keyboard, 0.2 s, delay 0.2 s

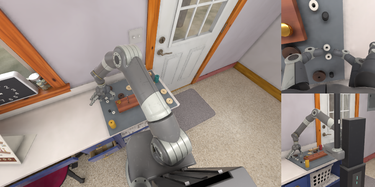R -301 839 506, -2 99 -17, -97 -6 -25, 27, tips 0 -27 158, 30 124 157, 0 24 160, -30 124 157. Base. Head -15 56. Camera 1662, 0 82 57, 100 0 0

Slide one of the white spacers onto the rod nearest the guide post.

> f4
